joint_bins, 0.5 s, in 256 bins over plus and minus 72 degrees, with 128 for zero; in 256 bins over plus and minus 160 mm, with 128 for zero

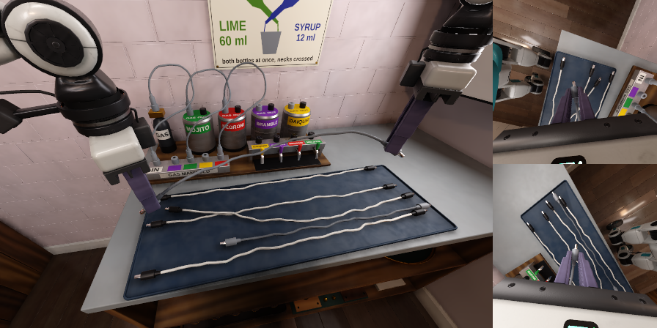R joints 128 59 -107 92 108 -105 -21, 449 -366 247, 2 -2 -100, -80 61 -3, 16. L joints 134 36 -117 113 121 -80 5, 392 152 192, 3 2 -100, 87 49 4, 16. Torso joints 312. Base. Camera 154 -9 470, 76 -8 -65, -11 -99 0

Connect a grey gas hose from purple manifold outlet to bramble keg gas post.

123 115 136 117 129 164 161 0 135 161 120 139 106 153 149 0 128 128 128 128
